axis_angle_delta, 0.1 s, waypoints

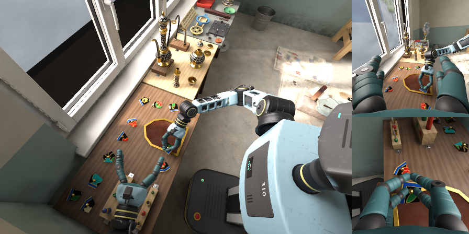R 421 -126 78, 26 68 -68, 94 -34 1, 0, tips 19 -7 130, 19 7 130, -19 13 132, -19 -11 132. L 475 21 339, 10 -99 -7, -99 -9 -8, 112, tips 19 66 131, 19 -66 131, -19 -66 131, -19 66 131. Base. Camera 362 142 869, 7 -49 -87, -97 -23 6

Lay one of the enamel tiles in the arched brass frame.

right position: -2.1 -1.9 -0.6; rotation: 0.00 0.02 1.00 15.0; thumb: 0.0 0.2 0.1; index: 0.0 -0.3 -0.1; middle: 0.0 -0.7 -0.2; ring: 0.0 0.7 -0.3
left position: 0.0 0.1 0.0; rotation: -0.26 -0.96 -0.02 0.1
